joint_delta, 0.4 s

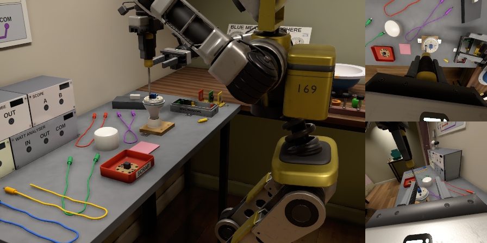R joints 67 78 -76 107 -7 43 -95, 447 -191 211, 30 95 -9, 95 -30 2, 46. L joints 127 -4 -107 66 -49 90 46, 431 -69 269, 1 -1 -100, -31 -95 0, 31. Torso joints 337. Base. Camera -81 1010 496, 32 -87 -36, -94 -34 -1

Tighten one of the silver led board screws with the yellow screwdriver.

R500500500500500500501500 L447512580499421543035469 B500500500
